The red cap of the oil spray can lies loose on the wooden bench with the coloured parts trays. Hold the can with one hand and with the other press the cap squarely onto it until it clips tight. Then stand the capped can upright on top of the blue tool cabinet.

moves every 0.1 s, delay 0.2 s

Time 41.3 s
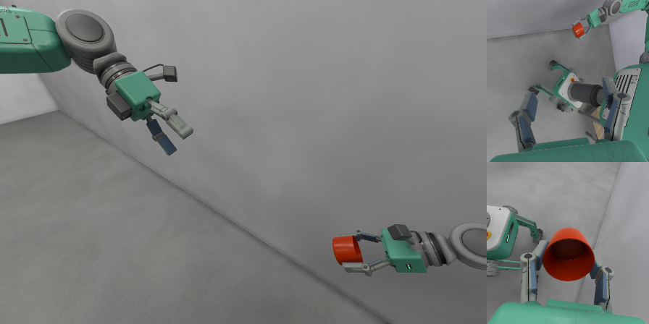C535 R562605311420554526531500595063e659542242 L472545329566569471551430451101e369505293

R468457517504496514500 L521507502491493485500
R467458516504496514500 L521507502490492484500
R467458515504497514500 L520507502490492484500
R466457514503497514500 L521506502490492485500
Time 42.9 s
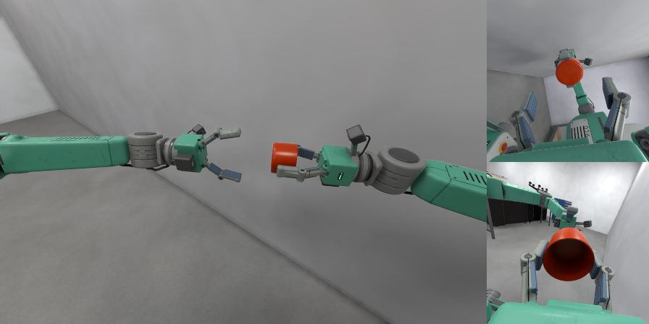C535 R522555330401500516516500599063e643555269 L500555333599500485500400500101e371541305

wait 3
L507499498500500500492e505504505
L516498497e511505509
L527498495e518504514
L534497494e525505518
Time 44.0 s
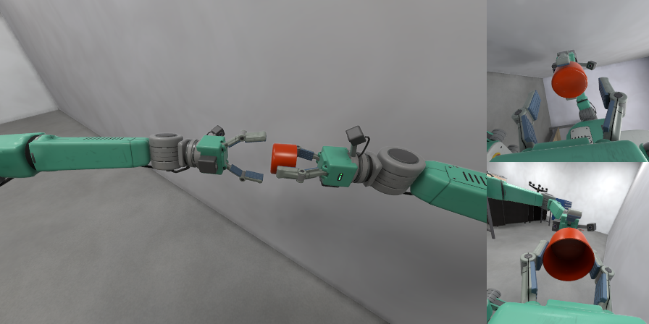C535 R522556330401500516516500599063e643555269 L514555331599500484500400500093e381544312

R500499498 L509498497
hold
hold
L499499500500500500469
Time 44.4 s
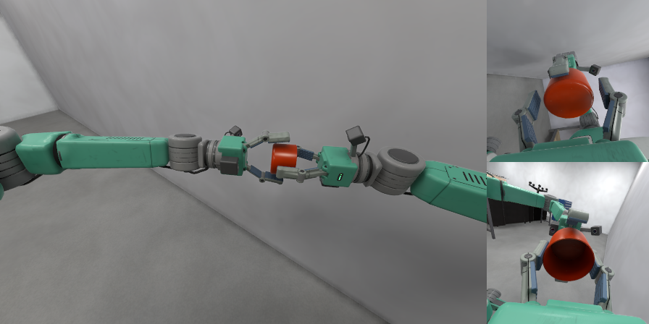C535 R522556330401500516516500599063e643555269 L523555330599500485500400500093e388545316

hold
hold
hold
hold
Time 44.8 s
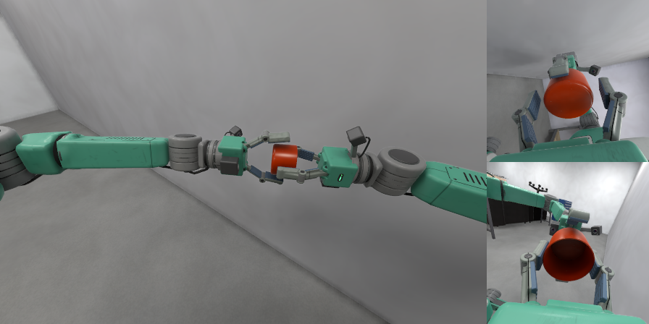C535 R522556330401500516516500599063e643555269 L523555330599500485500400500090e388545316

hold
hold
hold
R499498499500500500536 L500499499501500500496
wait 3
L500499499500500500505
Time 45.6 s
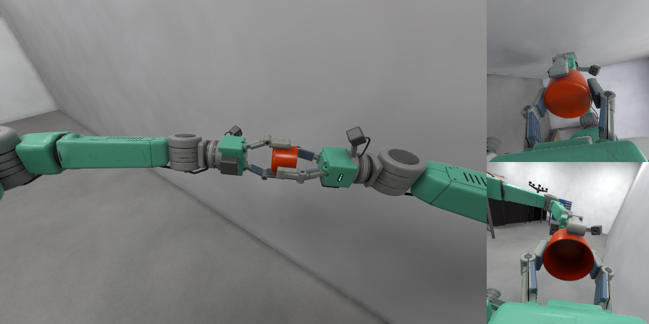C535 R522556330401500516516500599064e643555269 L523555330599500485500400500065e388545316

hold
hold
hold
L499498499
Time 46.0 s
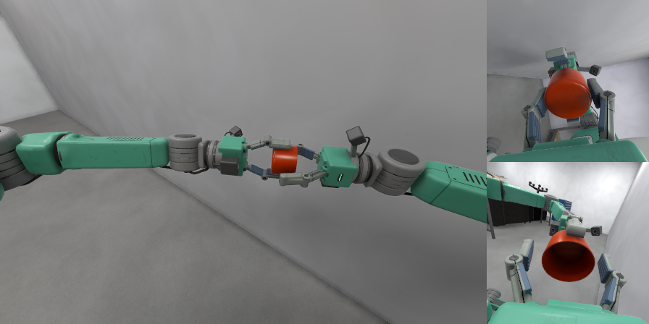C535 R522556330401500516516500599100e643555269 L523555330599500485500400500063e388545316

L493498500
L485498501
L473498503
L463498504
L462498503503503502500
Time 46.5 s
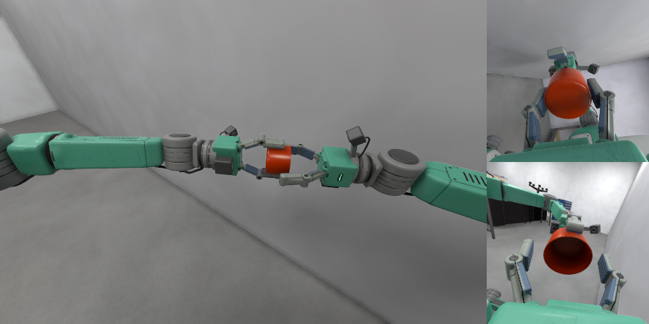C535 R522556330401500516516500599100e643555269 L519555330599500485500400500063e386544315

R500499499500500499500 L468498502506505504500
R502500499499500496500 L476497502508508507500
R504501498498500493500 L481498500511510508500
R506503497497500488500 L483498499513511509500
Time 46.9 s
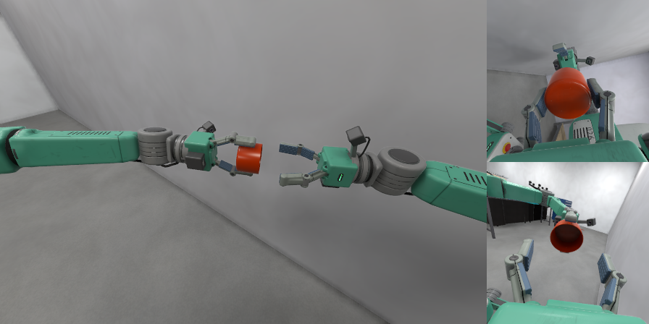C535 R522556330401501516516500599100e643555269 L504555332598504481503400495063e375539308

R509506497497501484500 L483498499513511510500
R510506497496501481500e500451499 L483497499512511510500
R510506496496501481500e496449499 L484497499512511510500
R510506496496501481500e493451499 L483498499513511509500
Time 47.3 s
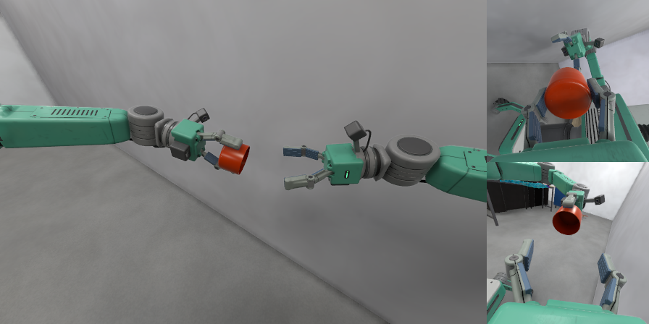C535 R526559329404524516517502599100e644536268 L495554332591524467515405473063e375526306

R510506496496501481500e489451499 L483497499513511509500
R510507496495501481500e486453499 L483498499512511510500
R510507496495501481500 L483497499512511510500
R510507496496500481500 L483497499513511509500
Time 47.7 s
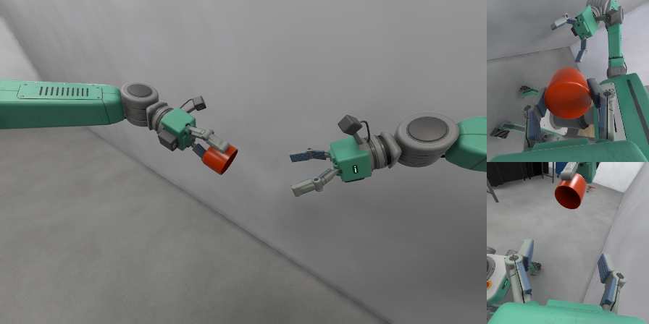C535 R530562327414550515519503598100e641516267 L488554332580543459522414454063e376519305

R509506496496500481500 L483497499513511509500
R509507496496501481500 L483498499513511510500
R508507497496501480500 L482497499512511510500
R507507497496501481500 L482497499512511509500
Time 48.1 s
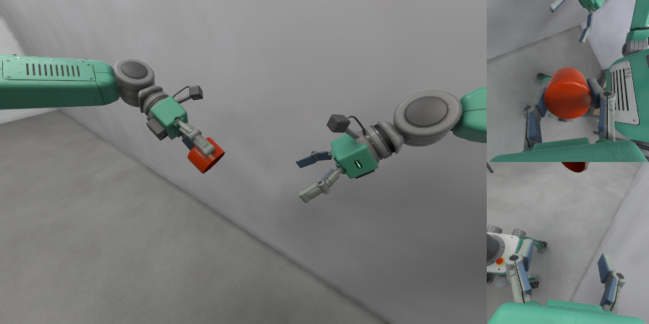C535 R534565326429569512520504598100e635503267 L481553332569558457523426437063e377514304

R505506497496501481500 L483497499513511509500
R505506497495501481500 L483497499513511510500
R504506497495501481510 L483497499512511510500e503491498
R503507498496501482500 L483498500512511509500
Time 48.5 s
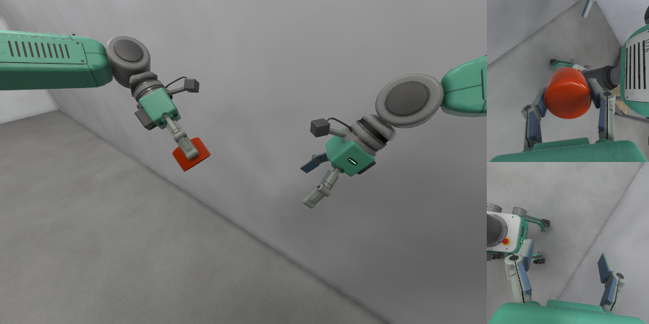C535 R537569325451587508523504597100e622488267 L474553332553575459521442421063e378507302

R502507498496500481500 L483498500512511509500
R502506498496500481500 L483496500513511509500
R501505497496501482500 L483496500513511510500
R500505498496501482500e460495510 L483497500512511510500
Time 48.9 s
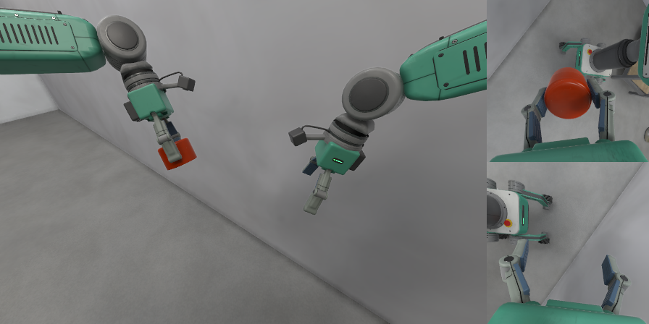C535 R538572325477597502525504597110e605479270 L466552332535587467514460409063e379503300

R500505499496501482500 L483497500512511509500
R499506499496501482500 L483497500512511509500
R498506499496501481500 L483496499513511509500
R497505499496501481500 L483496499513511510500
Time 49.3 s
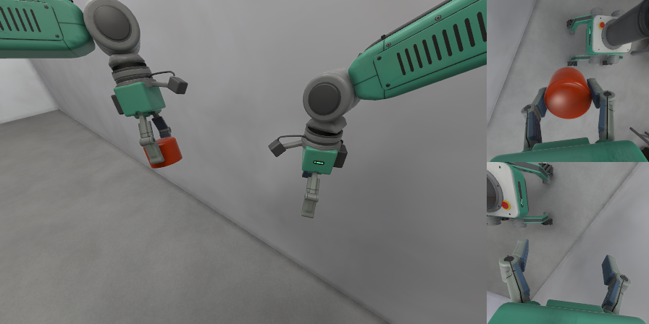C535 R538575324503600496528503596110e588475274 L459552333519596479502479402063e378499297

R496505499496501482500 L484496500512510509500
R495506500496500482500 L488497500510508507500
R494506500496500482500 L492497500507506505500
R495505499497501486500e470518511 L496498500503503503500
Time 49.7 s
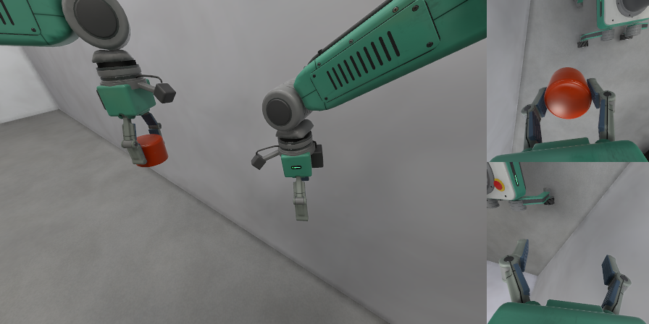C535 R537578324530595489530501596110e569477277 L451551333504600495488496401063e377495293

R497503499498501490500e484516510
R500501500499500495500
hold
hold
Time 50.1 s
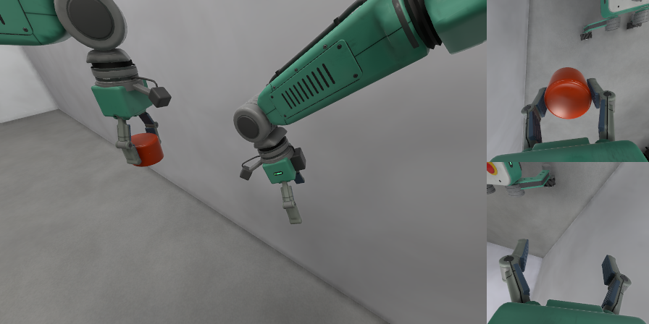C535 R534580325548587485530500595110e556483281 L450550334500600500485500401063e376494291

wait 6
L501498499
R500495499e499499502 L501495499e500499503
R500491499e499495502 L501490499e500495503
R501487499e499490502 L501486499e500490502
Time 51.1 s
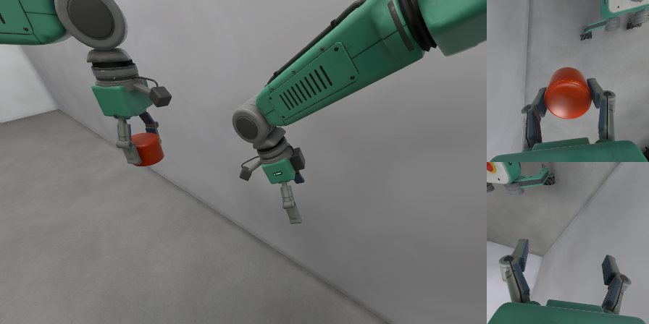C535 R535580325548586485530500595110e556484281 L450550333500600499485500401063e377494292

R501484498e499487502 L501484499e500486501
R501480499e499484502 L501480499e500482501
R501476499e499482501 L500476499e500480501
R501473499e499480500 L500473499e500479500
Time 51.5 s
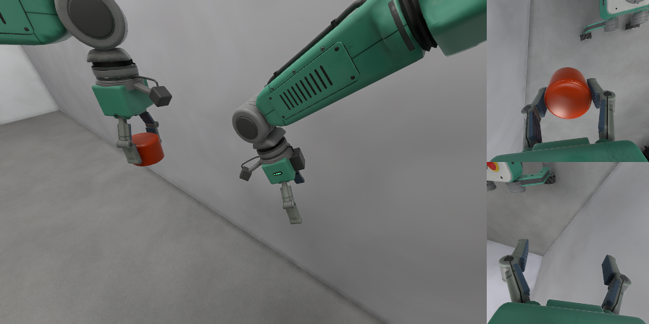C535 R535580325548587485530500595110e556485281 L450550334500600499485500401063e377496292

R500475499e499481501 L501474498e500480500
R500478499e499482502 L501477498e501480501
R501478499e499482502 L501478499e501480501
R501479499e499482502 L501479499e500481502
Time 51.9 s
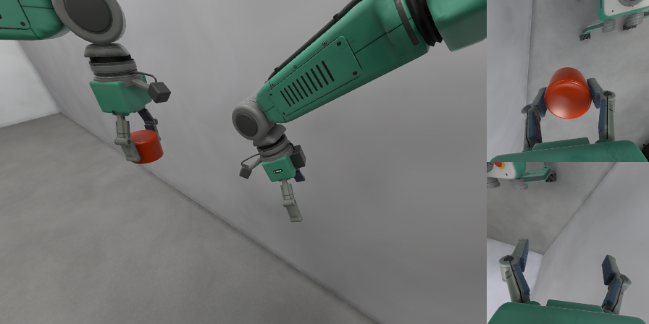C535 R535578325548587485530500595110e556484281 L450549333501600500485500401063e377495292

R501477499e499481502 L501477499e500480501
R501478499e498482502 L501478499e500480501
R501477499e498482502 L501477499e500480501
R501479499e498483502 L501478498e500481501
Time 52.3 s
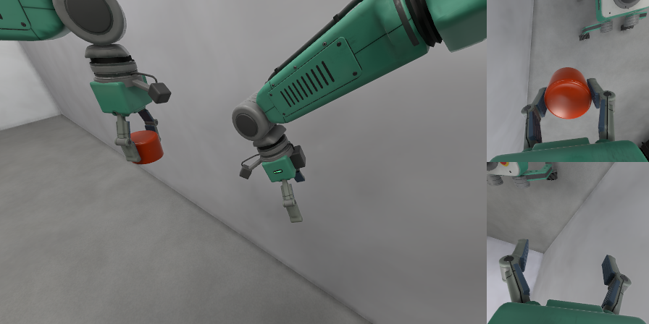C535 R535578325548587485530500595110e556484281 L450549334500600500485500401063e377495291

R500479499e499483502 L500478499e500482501
R500480499e499484503 L500479499e500482501
R501479499e499483503 L501479499e500482502
R501477499e499481502 L501478499e500480501
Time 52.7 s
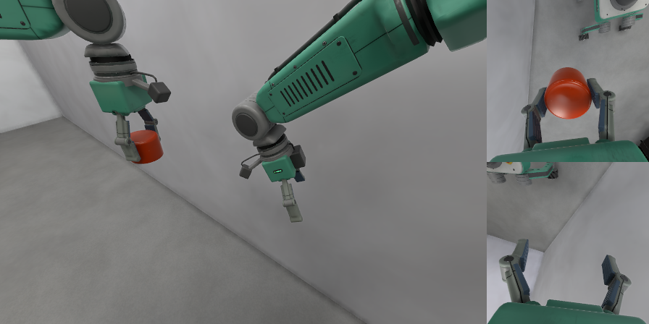C535 R535578325548587485530500595110e556484280 L450549334500600500485500401063e377495291

R501478498e498481502 L501478498e500480501
R501477498e498481502 L501476498e500479501
R501478499e498482502 L501477499e500480501
R501477499e499482502 L501476499e500480501
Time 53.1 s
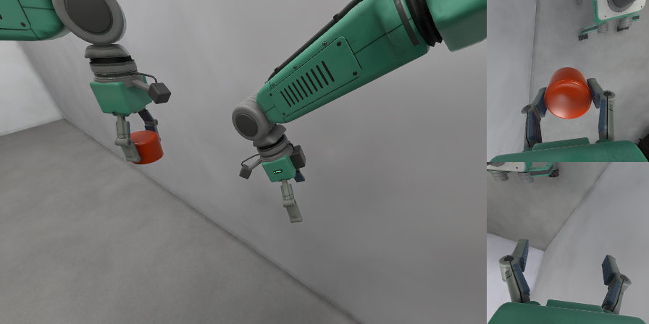C535 R535579324548587485530500595110e556484280 L450549333500600500485500401063e377495291

R501478499e499483503 L501478499e500481501
R501477499e499482502 L501477499e500480501
R501479499e498483503 L501479499e500481502
R501479499e498482503 L501478498e500481502
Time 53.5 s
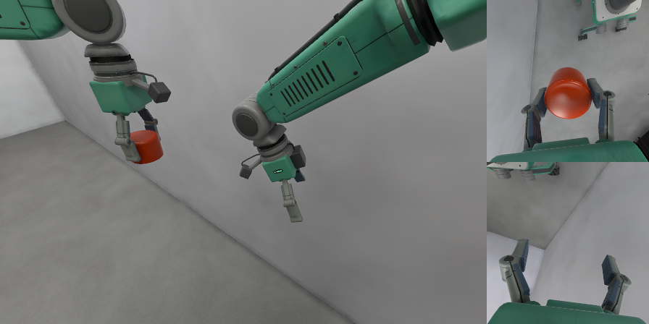C535 R535578325548587485530500595110e556484280 L450549333500600500485500401063e377495291

R501477498e498481502 L501477498e500480501
R501477498e499482502 L501477499e500480501
R501478498e499483503 L501478499e500481501
R501479499e498483503 L501478499e500481501
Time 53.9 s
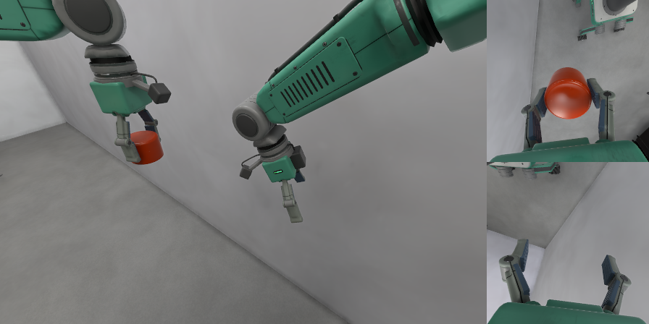C535 R535578324548586485530500595110e556483280 L450549333500600500485500401063e377494291

R501478499e498482502 L501477499e500480501
R500477499e498482502 L501477498e500480501
R501478499e498483503 L501478498e500481501
R501479499e498483503 L501479499e500481501
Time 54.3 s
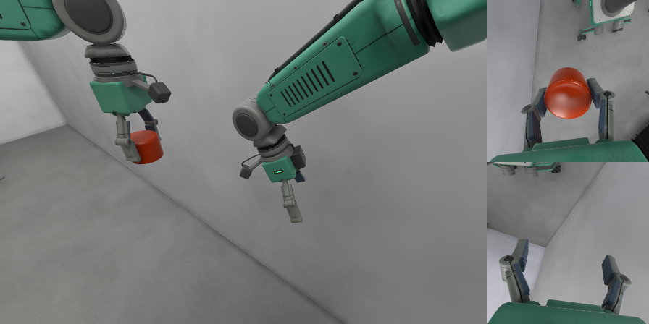C535 R535578324548587485530500595110e556484280 L450549333500600500485500401063e377495291

R501481499e498484504 L501481499e500482502
R501484498e498486505 L501484499e499483503
R501489498e498491504 L501488498e499489502
R501493499e498497503 L501492499e500495501
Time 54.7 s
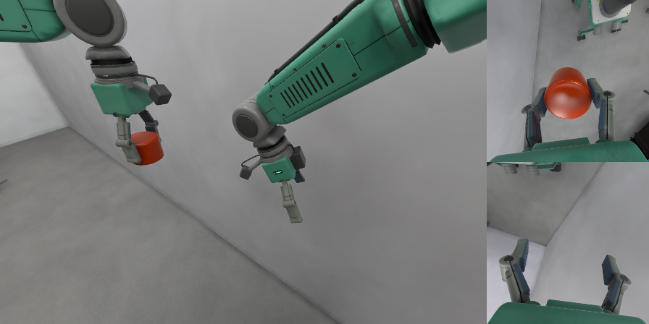C535 R535579325548587485530500595110e556484280 L450550333500600500485500401063e377495291

hold
hold
hold
B498502497
R501498498 L501498498 B493508489
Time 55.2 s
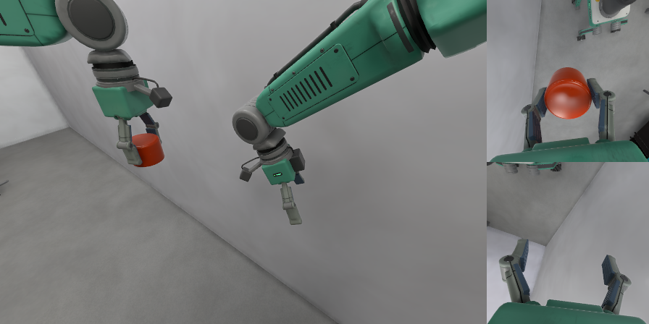C535 R535580325548586485530500595110e556484281 L450551333500600499485500401063e377495292

B487516478
L498498497501500500500 B481524467
B476531457
B471538448
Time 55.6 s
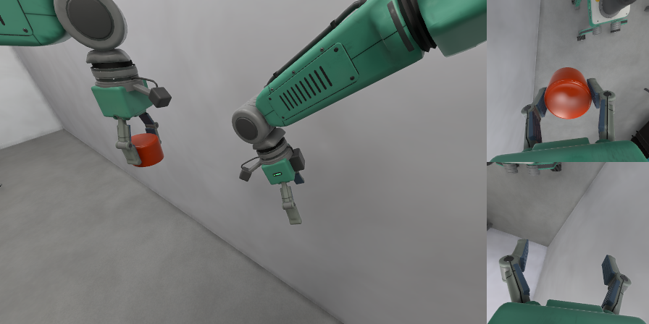C535 R534580324547587485530500595110e554484280 L450550333500600499485499401063e374495291

B466543441
B463548435
B461551429
B460554426
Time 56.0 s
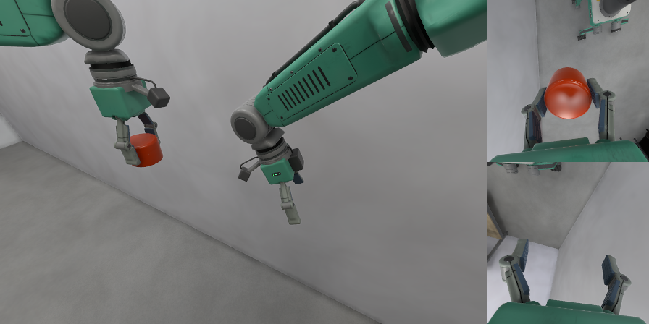C535 R534580324548587485530500595110e554484281 L449550333500600500485500401063e374495291

B458556424
B458556423
B459555425
B460553428
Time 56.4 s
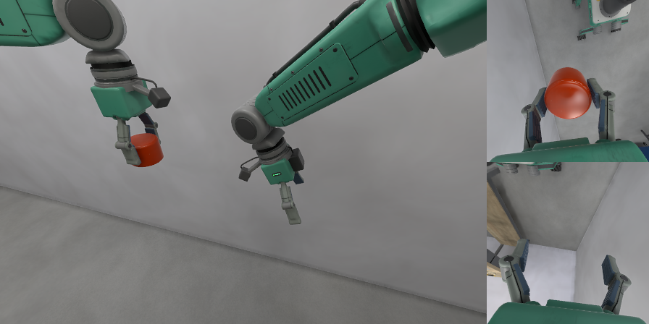C535 R534580325548587485530500595110e554484281 L449550333500600500485500401063e375495291

B462550431
B465545437
B469540445
B473534452
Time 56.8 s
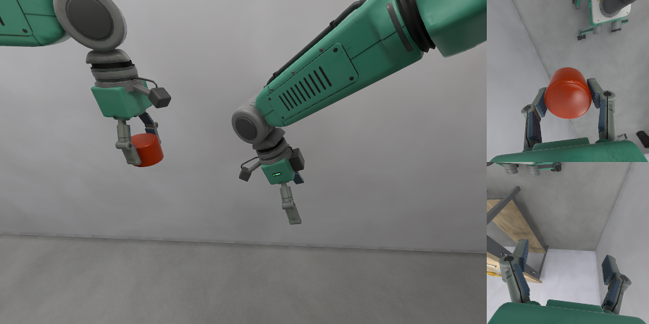C535 R534580325548587485530500595110e556484281 L450551333500600500485500401063e376495292

B479527462
B484520472
B490512482
B495505492
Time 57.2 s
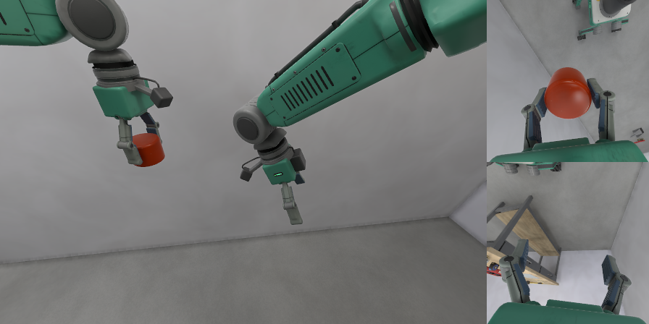C535 R535580325548586485530500595110e558484281 L451551333500600500485500401063e378494292

B497498494
B493491486
B487485474
B481480464
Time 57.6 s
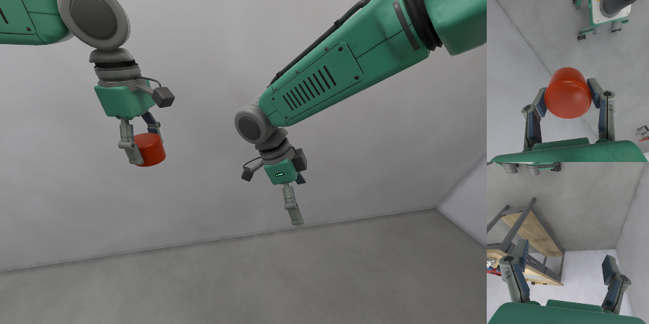C535 R536580324548586485530500595110e559483281 L451551333501600500485500401063e379494292

B476475454
B471470445
B467467437
B464464431
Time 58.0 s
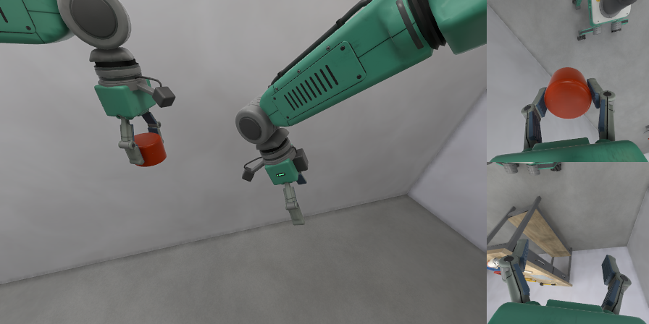C535 R536580324548586485530500595110e559483280 L452550333500600500485500401063e380494291

B461462426
B458459422
B457458420
B457458419
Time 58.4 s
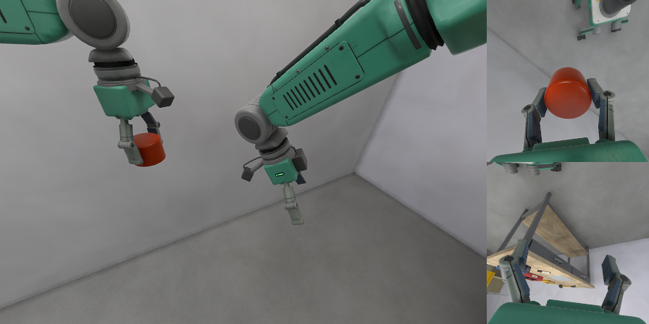C535 R536580324548587485530500595110e558483280 L451550333500600500485500401063e378494291

B458459420
B459460423
B462462427
B464464432
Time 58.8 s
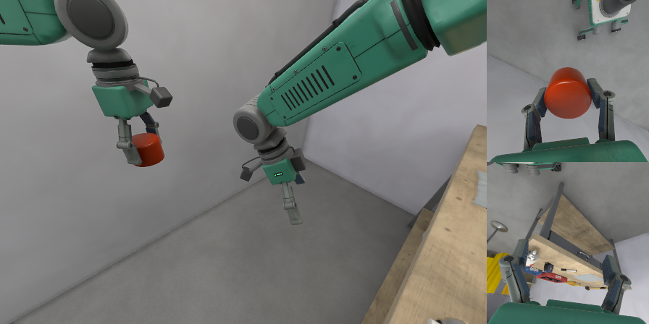C535 R535580324548587485530500595110e556483281 L450550333500600500485500401063e376494291

B468468439
B472472447
B478477456
B483481466
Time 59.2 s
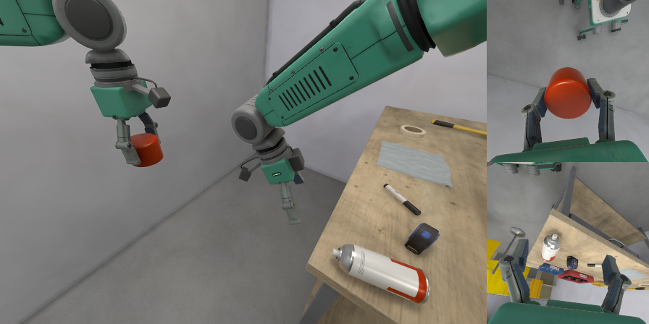C535 R534580324547587485530500595110e554484281 L449550333500600500485500401063e375495292

B488487476
B494493487
hold
hold
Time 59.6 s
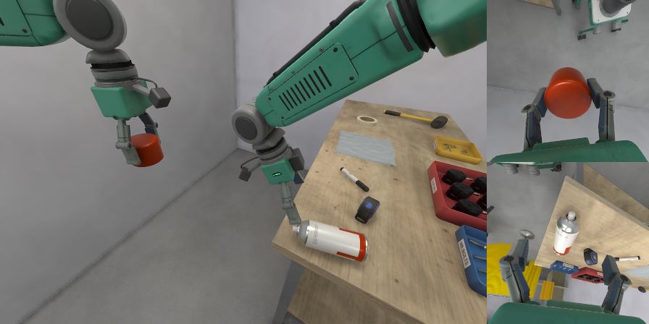C535 R534580325547587485530500595110e554484281 L449550333500600500485500401063e374495292

hold
hold
hold
hold
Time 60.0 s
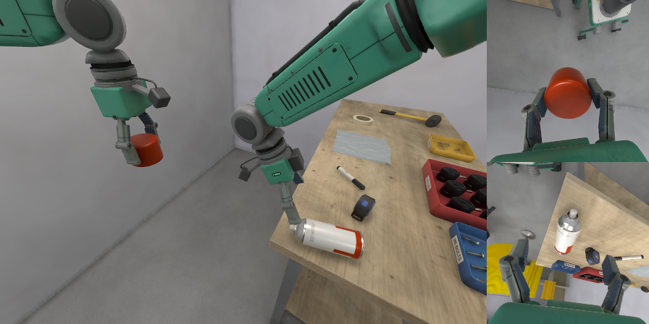C535 R534580324548586485530500595110e555484281 L450551333500600500485500401063e376495291

hold
hold
hold
hold
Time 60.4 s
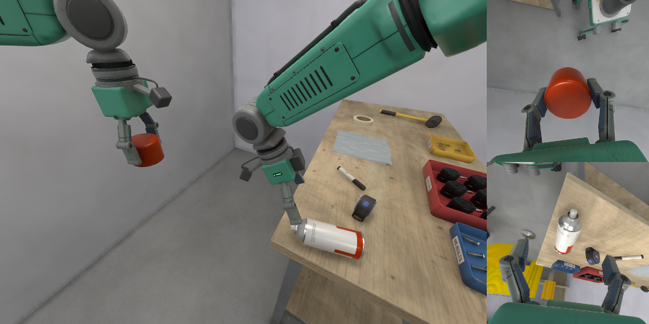C535 R535580324548587485530500595110e556484281 L450551333500600500485500401063e377495291

R503503498
R507509497e508508509
R513518496e516513514
R519526495e514514513
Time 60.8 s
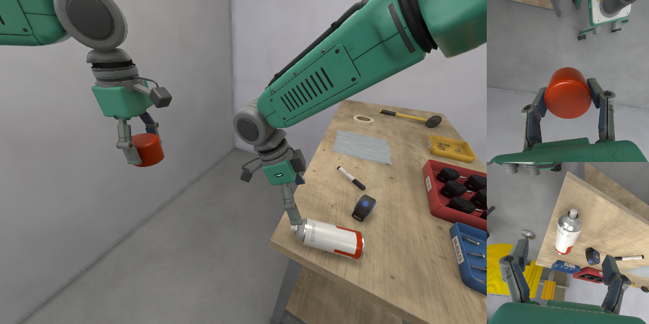C535 R535581324548587485530500595110e556484281 L450550333500600500485500401063e377495292

R522532494500501500500e509514512
R523534493500501500490
R521531493
R518528494
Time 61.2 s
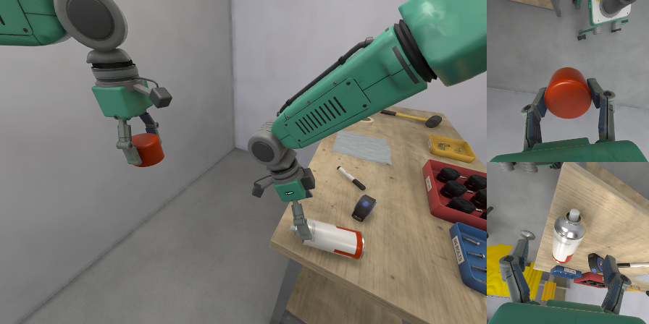C535 R543594322548586484531500595110e562488286 L450551333500600500485500401063e377495291

R515524495
R513521494
R511516495
R507511496
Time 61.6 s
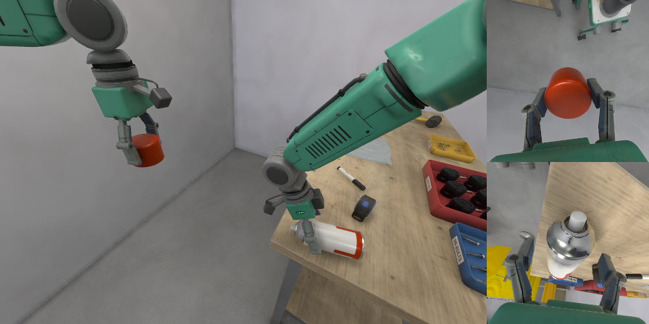C535 R550606320548586484531500595100e564493289 L450551333500600500485500401063e376495291

R504505498
hold
hold
R501498498500500500460
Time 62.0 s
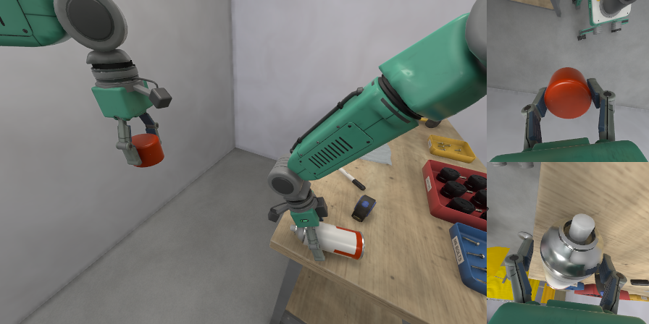C535 R553610320548586484531500595100e564496291 L450551333500600500485500401063e376495291

R501498498500500500460
R501499499501500500460
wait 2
R500498499500500501460
hold
